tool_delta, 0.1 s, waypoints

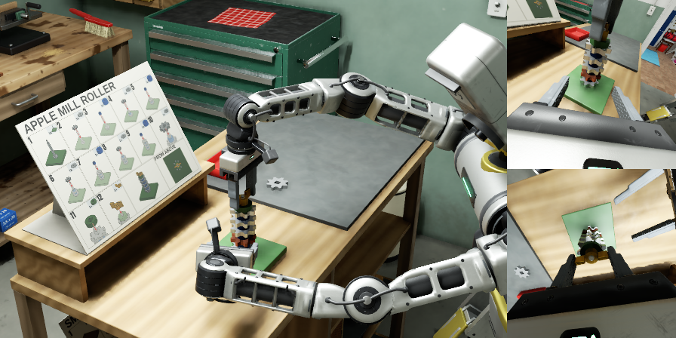R -29 835 1374, 0 100 0, -52 0 -85, 57. L -47 904 1279, 16 31 94, 98 0 -17, 80. Base. Camera 1008, 0 49 87, 100 1 0

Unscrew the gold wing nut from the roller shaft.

R500500499500500499487 L500500499500499501500 B500500500
